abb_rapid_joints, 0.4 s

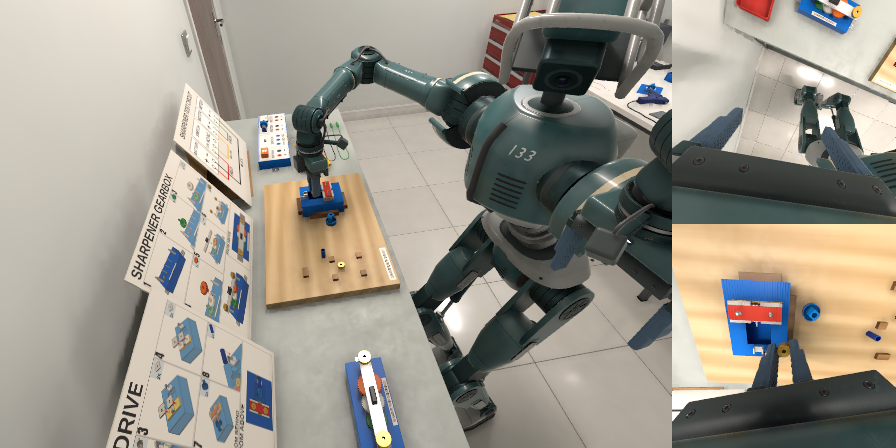R joints 109 59 -111 107 -82 82 -142, 443 -285 111, 1 0 -100, -14 99 0, 17. L joints 32 127 4 124 139 -101 29, 231 347 335, 0 0 -100, 0 -100 0, 110. Torso joints 377. Base. Camera 595 513 706, -19 -72 -67, -95 29 -5
T_ROB_R: MoveAbsJ [109.3,58.9,-111.1,107.1,-82.4,82.5,-142.0], vmax, fine, tool0;
T_ROB_R: g_MoveTo 16.9;
T_ROB_L: MoveAbsJ [31.6,126.6,3.8,123.6,138.7,-101.1,29.1], vmax, fine, tool0;
T_ROB_L: g_MoveTo 110.0;
Set_torso [376.6];
Set_base [0.0,0.0,0.0];

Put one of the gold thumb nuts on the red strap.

T_ROB_R: MoveAbsJ [109.9,66.4,-110.7,115.6,-84.0,84.4,-154.3], vmax, fine, tool0;
T_ROB_R: g_MoveTo 10.9;
Set_base [-0.1,-0.1,0.0];
